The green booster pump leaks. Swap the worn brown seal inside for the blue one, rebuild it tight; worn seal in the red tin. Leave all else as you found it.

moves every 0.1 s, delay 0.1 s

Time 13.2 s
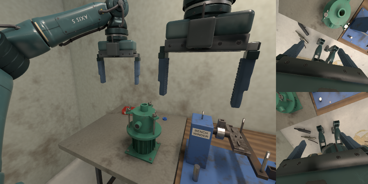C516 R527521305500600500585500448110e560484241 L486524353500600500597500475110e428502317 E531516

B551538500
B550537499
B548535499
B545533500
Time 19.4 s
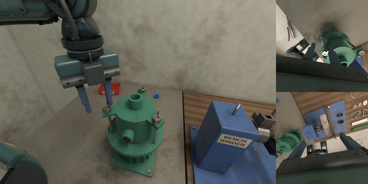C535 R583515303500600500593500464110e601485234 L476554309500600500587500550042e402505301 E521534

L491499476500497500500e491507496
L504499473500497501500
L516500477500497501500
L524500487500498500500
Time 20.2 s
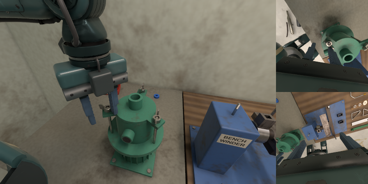C534 R583515303500600500593500464110e601485235 L482554302500600500582500557041e406501303 E521534

L481499520500497500500
L476500507501497500500
L478500492501497500500
L488500480500497500500
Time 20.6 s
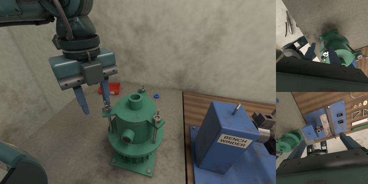C535 R583515302500600500593500464110e601485234 L475553308501600500579499561042e401506301 E521534

L500500473500497501500
L514500476500497501500
L523500483e521483508
L525500497499498500500e523487511
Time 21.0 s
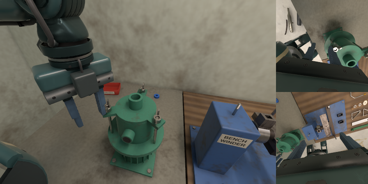C534 R583515303500600500593500464110e601485235 L476553299500600501577500564042e400505300 E521534

L520500511500497500500
L509500521500497499500
L497499526500497499500
L484500521500497499500
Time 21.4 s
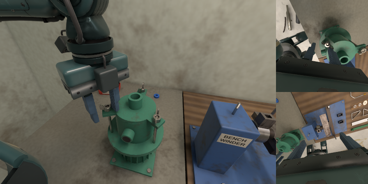C534 R583514303500600500593500464110e600485235 L482553303500600500574500567041e407501304 E521534

L475500513500497500500
L476500497500497500500
L484500484501497500500e485506489
L497500476500497501500e496494492
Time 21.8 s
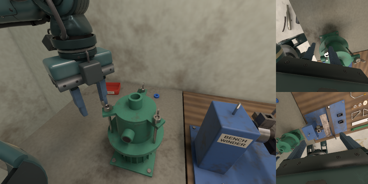C535 R583515303500600500593500464110e601485234 L474553306501600500571500571042e400508302 E521534

L509500474500497501500e508485497
L520500481500498500500e519480502
L526500491500498500500e524479506
L523499506499497500500e522486508
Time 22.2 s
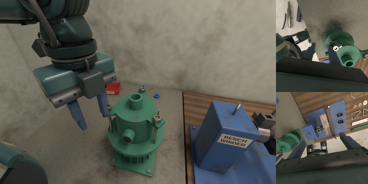C534 R583515303500600500593500464110e601485235 L479553298500600501568500574042e402503300 E521534

L515499518499497500500e513495508
L501499524500497499500e499506504
L488500524501497499500e487513500
L477500515501497499500e478517495
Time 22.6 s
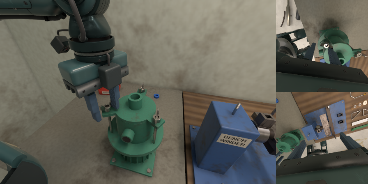C534 R583515303500600500593500464110e600485235 L482553304500600500564500577042e408500303 E521534

L474500504500497500500e476517492
L480501489500497500500e482512491
L491500479e491502492
L505500475500498501500e505489496
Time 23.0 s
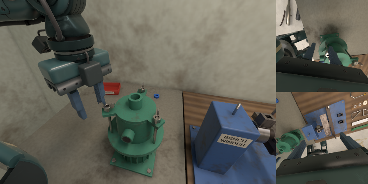C535 R583515302500600500593500464110e601485234 L474553304500600500561500579042e399507300 E521534

L518500477500497501500e517483504
L526500488500497500500e525485512
L527500501499497500500
L517499515499497499500
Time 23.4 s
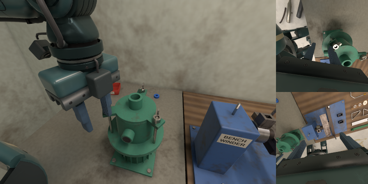C534 R583515303500600500593500464110e601485235 L481553297499600501558500582041e405502302 E521534

L506499523500497499500
L492500523500497499500
L482500519
L484500511500499500500
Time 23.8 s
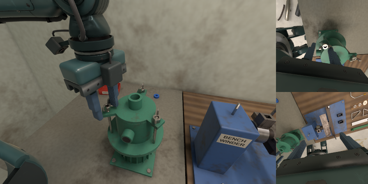C534 R583515303500600500593500464110e601485235 L482553306500600500554500584042e407502305 E521534

hold
hold
hold
L507500500500500500492
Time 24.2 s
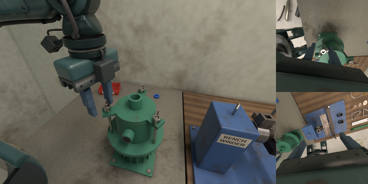C534 R583515303500600500593500464110e601485235 L479553307500600500553500585042e404506304 E521534

L513501500500500500460
L511501499500500500460
L504500499500500500467
hold
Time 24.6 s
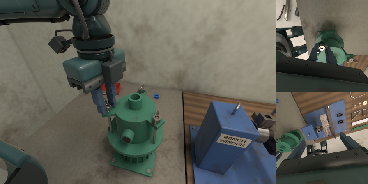C534 R583515303500600500593500464110e601485235 L483553307500600500553500585019e407504305 E521534

hold
hold
L500498501
L499489501e500495495
L498480504501502500500
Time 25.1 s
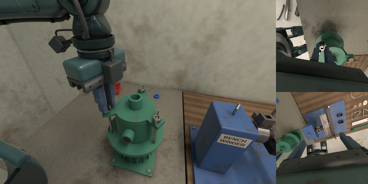C534 R583515303500600500593500464110e601485235 L483553307500600500553500585016e407503305 E521534

L495485514501504500500
L490498526500505500500
L486515536499507500500
L484526541500509500500
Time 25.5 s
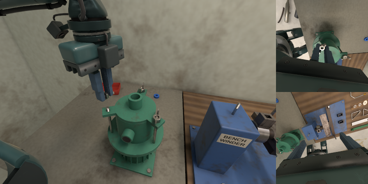C534 R583515303500600500593500464110e601485235 L480547313500600500557500582016e406504305 E521534

L483531543501510500500e490523507
L483533542501510500500e491520505
L484535541501510500500e495519506
L485536541501509500500e496519506
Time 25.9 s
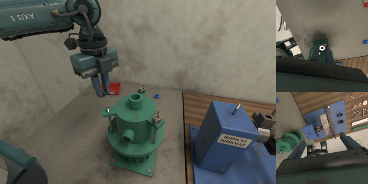C534 R583515303500600500593500464110e601485235 L473560331500600499568500573016e402514308 E521534

L485537539501509500500e498518507
L486539537501510500500e500515507
L486542536500510500500
L488543533500509500500
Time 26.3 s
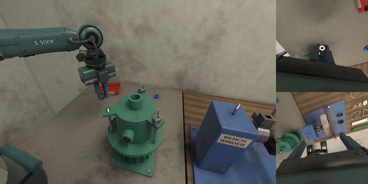C534 R583515303500600500593500464110e601485235 L467576347500600500578500562016e401522311 E521534

L490546528501509500500
L492548523501510500500
L495543514501508500500
L498534506501505500500
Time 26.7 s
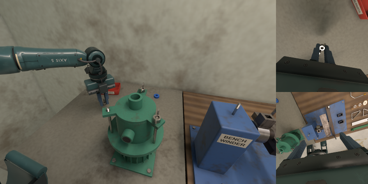C534 R583515303500600500593500464110e601485235 L462596359500600499586501551016e403529315 E521534

L500523502
L501514500e502502502
L501507500e502498501
hold
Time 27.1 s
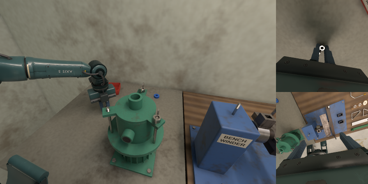C534 R583515303500600500593500464110e601485235 L461607361500600500588500547016e404532317 E521534

hold
hold
L500502500500500499518
hold
hold
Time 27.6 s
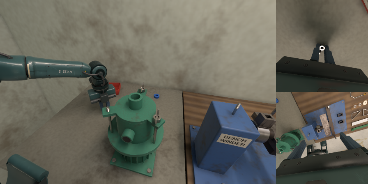C534 R583515303500600500593500464110e601485235 L461607361500600500588500547019e404531317 E521534

L500500499
hold
hold
L500493500
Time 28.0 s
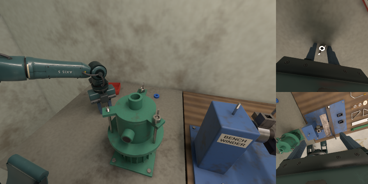C534 R583515303500600500593500464110e601485235 L461608361500600500588500547034e404532317 E521534

L500481500
L502467499500500500503
L506456496
L511450492
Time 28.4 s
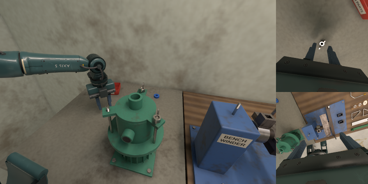C534 R583515303500600500593500464110e601485235 L462598361500600500588500547037e403530316 E521534

L517451488e507480499
L522455485500500500504e511477500
L525457482
L528459480
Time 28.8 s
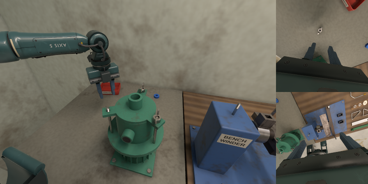C534 R583515303500600500593500464110e601485235 L470577355500600501588499547041e405522315 E521534

L530461479
L532463478
L533465478499500500500
L534465477e527475501
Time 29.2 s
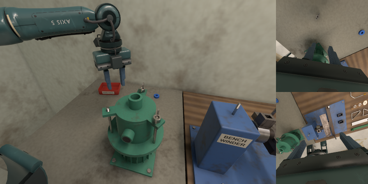C534 R583515303500600500593500464110e601485235 L483561346500600500588500547041e412513315 E521534

L534466477
L534470477500500500500
L533476477
L528487481
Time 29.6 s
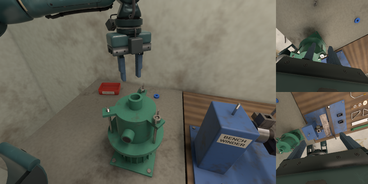C534 R583515303500600500593500464110e601485235 L498547336500600500588500547041e424503316 E521534

L519502487
L509509494
L503506498
hold
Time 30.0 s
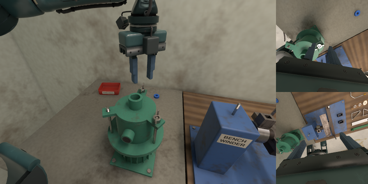C534 R583515303500600500593500464110e601485234 L505547331500600500588500547041e431501316 E521534

hold
L500511501e499501500
L500520501e499504502
L500518501e499504503
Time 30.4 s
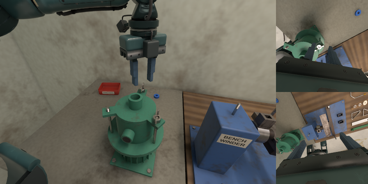C534 R583515303500600500593500464110e601485235 L505550331500600500588500547041e431501316 E521534

L501510499
L508503489500499500500
L515501481500497500500
L521500486500497500500
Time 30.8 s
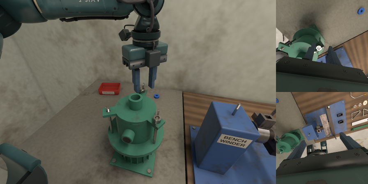C535 R583515303500600500593500464110e601485234 L507554329500600500588500548041e432502317 E521534

L523499498500497500500
L519499513500497500500
L510499524500497499500
L495500527500497499500
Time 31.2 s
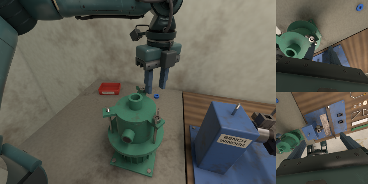C534 R583515303500600500593500464110e601485235 L515554330500600500586500552041e440500318 E521534

L482500524500497500500e488504500
L476500513500497500500e480501496
L476500499500498500500
L483500484501498500500
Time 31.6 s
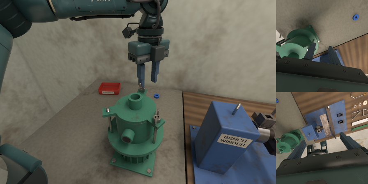C535 R583515303500600500593500464110e601485234 L508554337500600499583500556040e436502318 E521534

L494500476501497501500
L508500474500497501500
L520500479499497500500
L525500492499497500500
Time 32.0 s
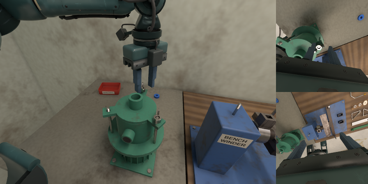C535 R583515303500600500593500464110e601485235 L508554328500600500581500559041e432500316 E521534

L523500507500497500500
L513500519500497499500
L501500527500497499500e503503503
L486500525500497500500e491503501
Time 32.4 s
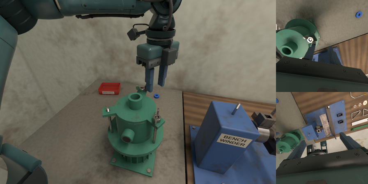C534 R583515303500600500593500464110e600485235 L515554332500600500578500563041e440500318 E521534

L477499517500498500500e481503499
L475500503500498500500
L479500489500497500500
L491500478500497500500
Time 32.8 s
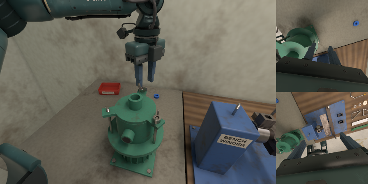C535 R583515303500600500593500464110e601485234 L506554337500600500575500566040e434501317 E521534

L503500474500497500503
L518500477499498500500
L526499487500497500500
L525500502500497500500
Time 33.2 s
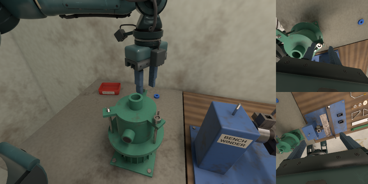C534 R583515303500600500593500464110e601485235 L509553328500600500573500569043e433500316 E521534

L517500515499497500500e519499502
L504500524499497500500
L491500526500497500500
L479500519501497499500
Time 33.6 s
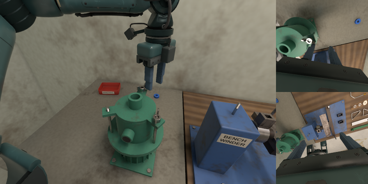C534 R583515303500600500593500464110e600485235 L513553335499600499569501572043e440499317 E521534

L473500509501497499500
L476500494500498500500
L486500482500498501500
L500500476500497501500
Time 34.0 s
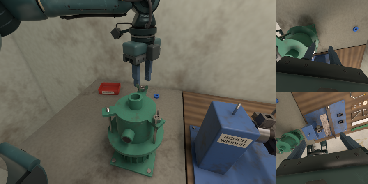C535 R583515303500600500593500464110e601485234 L504553336501600500566500575043e432501316 E521534

L512500476500497500500e509490495
L523500484500498500500
L527499495499497500500
L520500511499497500500
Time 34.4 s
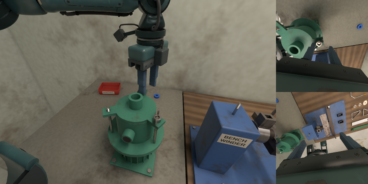C534 R583515303500600500593500464110e601485235 L510553329500600500563500577043e434498315 E521534

L509500522500497500500
L494500525500497500500
L482500522500497500500
L475500511501497499500
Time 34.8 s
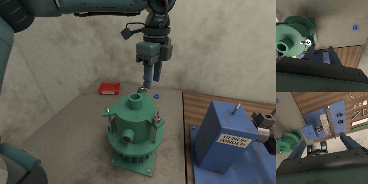C534 R583515303500600500593500464110e600485235 L512553337500600499559501580043e439499317 E521534

L474500499501498500500e475500494
L482500486500498500500e481496492
L494500478500497500500
L508500476500497500500
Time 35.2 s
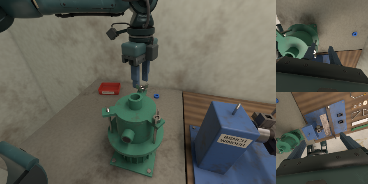C534 R583515303500600500593500464110e601485235 L503553335500600500556500583043e430499315 E521534

L519500479499498500500
L517500487
L507500496500499500500
hold
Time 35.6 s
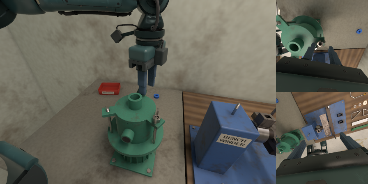C534 R583515303500600500593500464110e600485235 L508553328500600500554500584043e433497314 E521534

L500500500500500500500
L499500500500500500491
L493500500
L487500501
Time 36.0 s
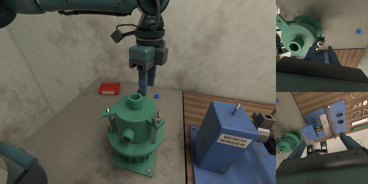C534 R583515303500600500593500464110e601485235 L508553328500600500553500585034e434497314 E521534

L489500501
hold
hold
L500500500500500500466
